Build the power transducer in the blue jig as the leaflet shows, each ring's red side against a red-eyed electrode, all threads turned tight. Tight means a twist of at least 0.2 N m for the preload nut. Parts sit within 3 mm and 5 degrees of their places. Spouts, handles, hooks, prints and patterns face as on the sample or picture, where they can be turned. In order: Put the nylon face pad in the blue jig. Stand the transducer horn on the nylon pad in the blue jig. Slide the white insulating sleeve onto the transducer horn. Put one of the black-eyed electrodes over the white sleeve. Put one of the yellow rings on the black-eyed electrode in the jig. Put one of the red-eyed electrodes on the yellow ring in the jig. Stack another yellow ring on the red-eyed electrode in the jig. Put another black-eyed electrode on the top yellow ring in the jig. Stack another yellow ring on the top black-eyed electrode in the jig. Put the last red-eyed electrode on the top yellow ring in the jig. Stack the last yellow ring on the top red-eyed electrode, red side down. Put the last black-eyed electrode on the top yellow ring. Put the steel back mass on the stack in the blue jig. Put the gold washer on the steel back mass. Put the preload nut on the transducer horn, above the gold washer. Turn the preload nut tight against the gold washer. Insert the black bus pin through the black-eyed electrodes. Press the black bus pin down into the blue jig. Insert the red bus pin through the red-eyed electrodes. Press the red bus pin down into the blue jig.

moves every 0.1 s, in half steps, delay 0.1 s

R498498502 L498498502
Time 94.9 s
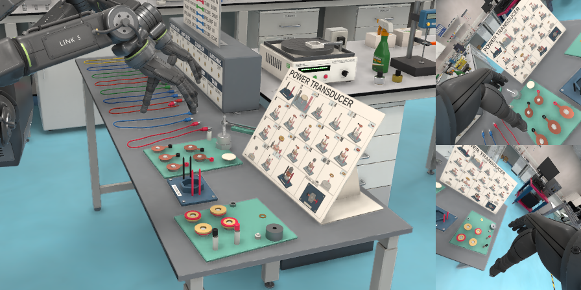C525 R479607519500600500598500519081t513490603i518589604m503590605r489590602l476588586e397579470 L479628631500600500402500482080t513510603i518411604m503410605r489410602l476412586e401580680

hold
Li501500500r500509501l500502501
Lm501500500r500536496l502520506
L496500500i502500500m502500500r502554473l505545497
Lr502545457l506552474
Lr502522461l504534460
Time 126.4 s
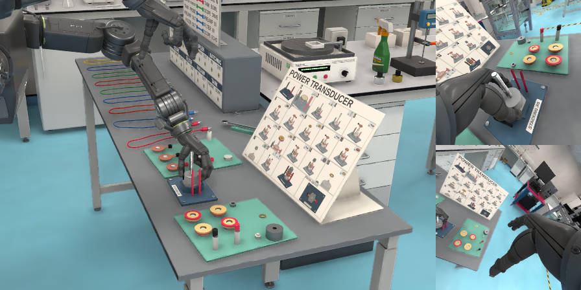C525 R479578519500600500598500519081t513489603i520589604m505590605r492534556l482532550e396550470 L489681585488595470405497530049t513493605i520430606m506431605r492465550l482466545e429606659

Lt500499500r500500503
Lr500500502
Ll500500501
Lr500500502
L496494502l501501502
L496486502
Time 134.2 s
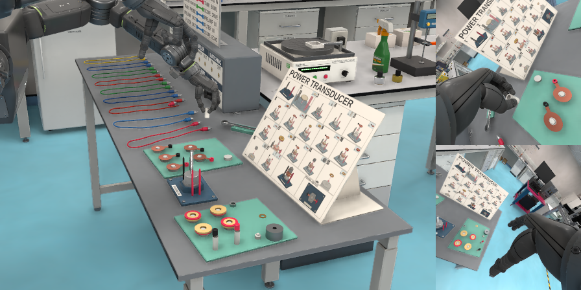C525 R479578519500600500598500519081t513489603i520589604m505590605r492534556l482532550e396550470 L497656649501600500400501510007t513470604i520452605m505449605r492466549l482466544e412586687

L475484333500506500500r499499499e554482427
L475494333500506500500
L475496331500506500500
L475498331498506500500
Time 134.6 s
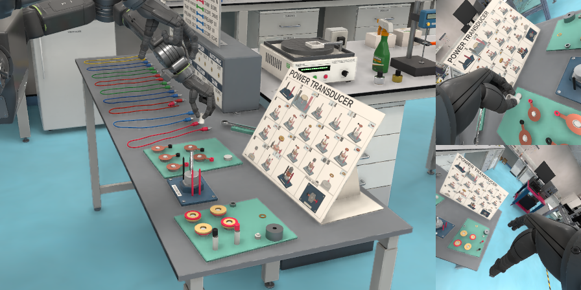C525 R479578519500600500598500519081t513489603i520589604m505590605r492534556l482532550e397550470 L493652623500600501401500513007t513470604i519452605m505449606r492465548l482465543e420582677

L475500335498506500500e553504395
L476498351e545502399
L478498371498504500500e535500409
L483498407t499491498m500507497r500499499
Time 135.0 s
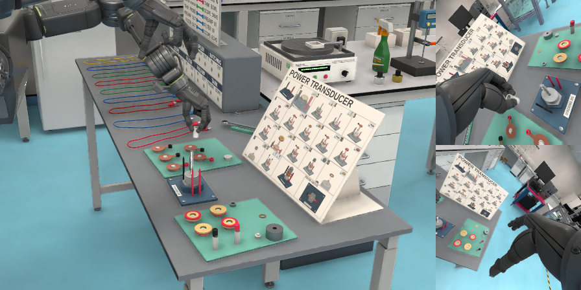C525 R479578519500600500598500519081t513489603i520589604m505590605r492534556l482532550e396550470 L490652598500600500401500515007t513470604i519452605m505449606r491465548l482465543e428582662

L488498442t498493498i500503499
L493500472500502498500t498494498i500502499m500506497
hold
Lt500492498
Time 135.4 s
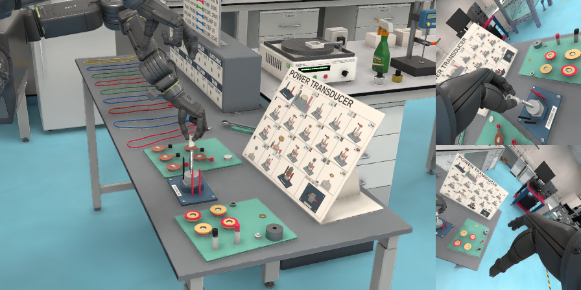C525 R479578519500600500598500519081t513489603i520589604m505590605r492534556l482532550e396550470 L488652585500600500401500517007t512471604i520453605m506450606r491464547l482465543e431582653

hold
hold
hold
hold
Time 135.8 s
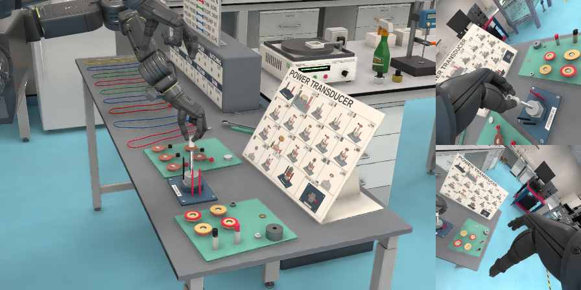C525 R479578519500600500598500519081t513489603i520589604m505590605r492534556l482532550e396550470 L488652585500600500401500517007t512471605i520453605m506450605r491464547l482465543e431583653

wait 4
L498498504
hold
hold
hold
L496498502t501492497i500501500
hold
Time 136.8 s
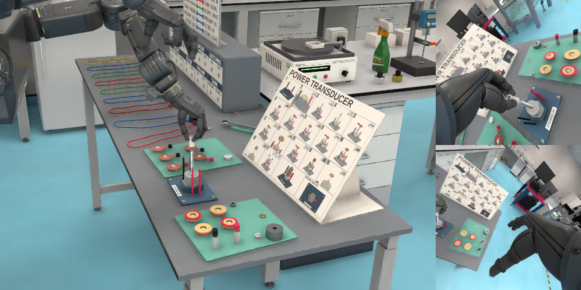C525 R479578519500600500598500519081t513489603i520589604m505590605r492534556l482532550e396550470 L488652585500600500401500517007t512471605i520453605m506450605r491464547l482465543e431583653

hold
L496498500504500500500
L496502498506500500500
L496510496508500500500
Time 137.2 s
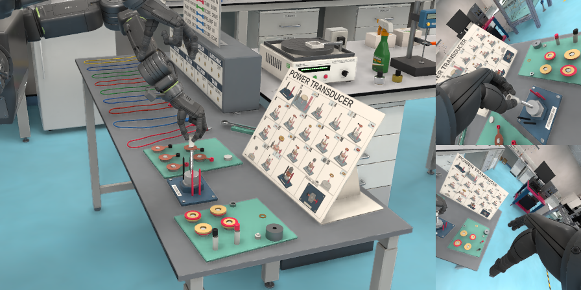C525 R479578519500600500598500519081t513489603i520589604m505590605r492534556l482532550e396550470 L488652585500600501401500517007t513471604i520452605m506450605r491464547l482465543e431582652

L498522496
L498540500504500500500
L498556502
L496568502
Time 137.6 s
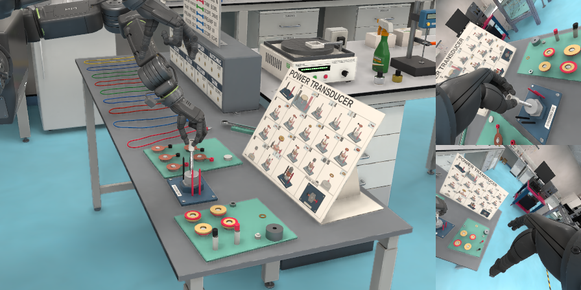C525 R479578519500600500598500519081t513489603i520589604m505590605r492534556l482532550e396550470 L488657585500600504401499517007t513471604i520452605m506450605r491464547l482465543e432585650

L496572502e506544488
L496570502e506540484
L496564502e504540488
L496548500e504536490
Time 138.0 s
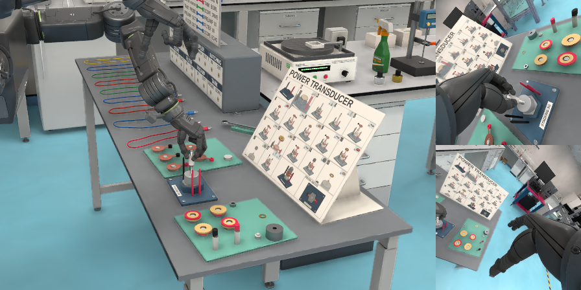C525 R479578519500600500598500519081t513489603i520589604m505590605r492534556l482532550e396550470 L488667585500600504401499517007t513471604i520452605m506450605r491464547l482465543e433590649

L498530500e500532498
Le500522500
L498504502
hold
